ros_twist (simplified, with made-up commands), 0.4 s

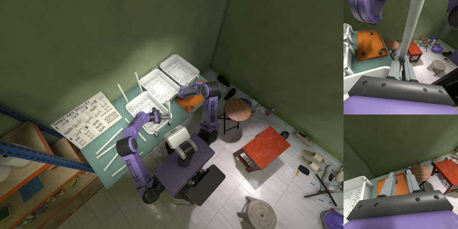R 389 -574 181, -19 -92 -34, -98 20 0, 31. L 385 -176 189, -46 -82 -34, -87 49 0, 13. Base. Camera -21 129 1259, 34 -28 -90, -67 -74 -2

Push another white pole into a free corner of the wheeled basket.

right_twist: {linear: {x: 0.000, y: 0.000, z: 0.000}, angular: {x: 0.00, y: 0.00, z: 0.00}}
right_gripper: {position: 0.031}
left_twist: {linear: {x: -0.002, y: 0.000, z: -0.018}, angular: {x: 0.00, y: 0.00, z: 0.00}}
left_gripper: {position: 0.000}
cmd_vel: {linear: {x: 0.000, y: 0.000}, angular: {z: 0.000}}
